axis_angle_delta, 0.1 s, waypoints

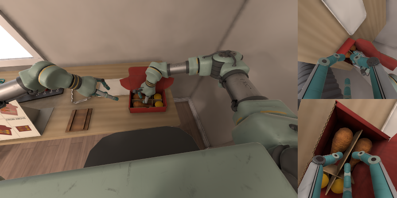R 485 -29 58, 3 26 -97, 99 -11 0, 28, tips 0 -22 147, 19 11 147, -19 11 146. L 468 169 189, 29 -50 -82, 89 -18 42, 59, tips 0 17 146, 13 -7 147, -70 -41 146. Base. Head -8 56. Camera 97 -8 628, 55 -7 -83, -13 -99 0

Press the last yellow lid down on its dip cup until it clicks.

right position: -0.1 0.0 -0.6; gripper: 2.8; thumb: 0.0 0.1 0.0; index: 0.0 0.0 0.0; middle: 0.1 0.0 0.0
left position: 0.0 0.1 0.0; rotation: 0.60 0.55 -0.58 0.6; gripper: 6.0; thumb: 0.0 0.1 0.0; index: 0.0 0.1 0.0; middle: 0.0 0.0 0.0
base: 0.0 0.0 -0.1
head: 0.1 -0.1
